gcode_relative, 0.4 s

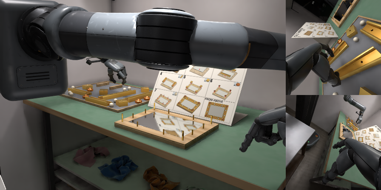R 456 -525 104, -1 1 -100, -10 100 1, 71, tips 17 -13 122, 29 105 124, 6 43 75, -13 40 67. L 594 444 85, 33 5 -94, -35 93 -7, 34, tips 17 -11 113, 27 -80 112, 6 -43 75, -13 -40 67. Base. Camera -112 -860 393, 53 81 -25, 84 -55 1

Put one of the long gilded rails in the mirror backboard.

T1 G91 G1 X0.0 Y0.0 Z0.0 A0.0 B0.0 C0.0 S69.9
T2 G91 G1 X0.8 Y6.7 Z-35.1 A0.1 B-0.6 C-1.0 S32.8
T2 M100 (thumb) 0.0 1.7 -3.0
T2 M100 (index) -0.1 -2.0 -0.5
T2 M100 (middle) 0.0 -1.0 1.0
T2 M100 (ring) 0.0 -0.5 1.4
